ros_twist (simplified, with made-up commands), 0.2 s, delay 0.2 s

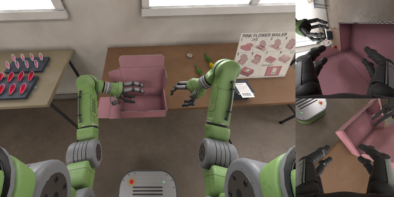R 497 -169 905, 12 50 -86, 52 71 48, 72, tips 18 -44 146, 18 44 147, -18 44 147, -18 -44 147. L 528 58 891, 11 -88 -47, 2 47 -88, 97, tips 18 57 147, 18 -56 147, -18 -56 147, -18 56 147. Base. Head 0 55. Camera 105 0 1458, 57 0 -82, 0 -100 0

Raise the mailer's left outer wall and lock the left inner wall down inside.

right_twist: {linear: {x: 0.013, y: 0.002, z: -0.007}, angular: {x: -0.70, y: -0.57, z: 0.44}}
right_gripper: {position: 0.085}
right_thumb: {thumb_x: 0.000, thumb_y: -0.014, thumb_z: 0.000}
right_index: {index_x: 0.000, index_y: 0.012, index_z: 0.000}
right_middle: {middle_x: 0.000, middle_y: 0.013, middle_z: 0.000}
right_ring: {ring_x: 0.000, ring_y: -0.013, ring_z: 0.000}
left_twist: {linear: {x: 0.000, y: 0.002, z: 0.002}, angular: {x: 0.00, y: 0.00, z: 0.00}}
left_gripper: {position: 0.100}
left_thumb: {thumb_x: 0.000, thumb_y: 0.000, thumb_z: 0.000}
left_index: {index_x: 0.000, index_y: 0.000, index_z: 0.000}
left_middle: {middle_x: 0.000, middle_y: 0.000, middle_z: 0.000}
left_ring: {ring_x: 0.000, ring_y: 0.000, ring_z: 0.000}
cmd_vel: {linear: {x: 0.000, y: 0.000}, angular: {z: 0.00}}
head: {pan: 0.00, tilt: 0.00}
